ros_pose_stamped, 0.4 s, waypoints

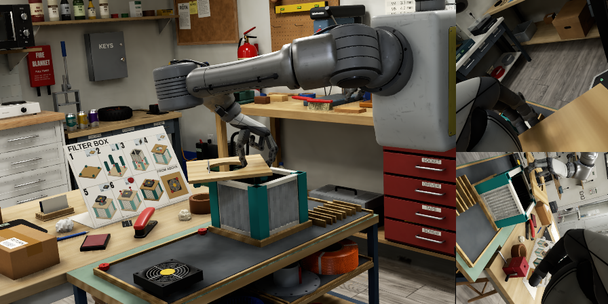R 625 -521 342, 57 1 -82, 5 100 5, 25, tips 14 22 134, 16 80 135, 7 47 80, -11 43 71. L 559 44 235, 0 3 -100, 59 80 2, 48, tips 13 -18 134, 26 -82 135, 7 -82 135, -11 -47 60. Base. Camera -586 1201 617, 72 -66 -21, -69 -73 -7
right_pose: {position: {x: 0.6245, y: -0.5215, z: 0.3420}, orientation: {x: 0.030, y: 0.954, z: 0.014, w: 0.297}}
right_gripper: {position: 0.0250}
right_thumb: {thumb_x: 0.0139, thumb_y: 0.0222, thumb_z: 0.1345}
right_index: {index_x: 0.0162, index_y: 0.0797, index_z: 0.1350}
right_middle: {middle_x: 0.0067, middle_y: 0.0470, middle_z: 0.0798}
right_ring: {ring_x: -0.0107, ring_y: 0.0432, ring_z: 0.0709}
left_pose: {position: {x: 0.5592, y: 0.0443, z: 0.2349}, orientation: {x: -0.312, y: -0.950, z: -0.012, w: 0.006}}
left_gripper: {position: 0.0480}
left_thumb: {thumb_x: 0.0132, thumb_y: -0.0178, thumb_z: 0.1341}
left_index: {index_x: 0.0264, index_y: -0.0817, index_z: 0.1352}
left_middle: {middle_x: 0.0073, middle_y: -0.0824, middle_z: 0.1350}
left_ring: {ring_x: -0.0111, ring_y: -0.0469, ring_z: 0.0600}
base: {forward: 0.0000, left: 0.0000, turn_left: 0.000}

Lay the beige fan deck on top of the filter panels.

right_pose: {position: {x: 0.6243, y: -0.5216, z: 0.3419}, orientation: {x: 0.030, y: 0.954, z: 0.015, w: 0.298}}
right_gripper: {position: 0.0251}
right_index: {index_x: 0.0162, index_y: 0.0793, index_z: 0.1350}
right_middle: {middle_x: 0.0066, middle_y: 0.0471, middle_z: 0.0800}
right_ring: {ring_x: -0.0109, ring_y: 0.0435, ring_z: 0.0702}
left_pose: {position: {x: 0.5964, y: -0.0554, z: 0.2306}, orientation: {x: -0.095, y: -0.995, z: -0.016, w: 0.004}}
left_gripper: {position: 0.0330}
left_thumb: {thumb_x: 0.0153, thumb_y: -0.0513, thumb_z: 0.1248}
left_index: {index_x: 0.0237, index_y: -0.0646, index_z: 0.1313}
left_middle: {middle_x: 0.0065, middle_y: -0.0658, middle_z: 0.1301}
left_ring: {ring_x: -0.0111, ring_y: -0.0470, ring_z: 0.0600}
base: {forward: 0.0000, left: 0.0001, turn_left: 0.000}
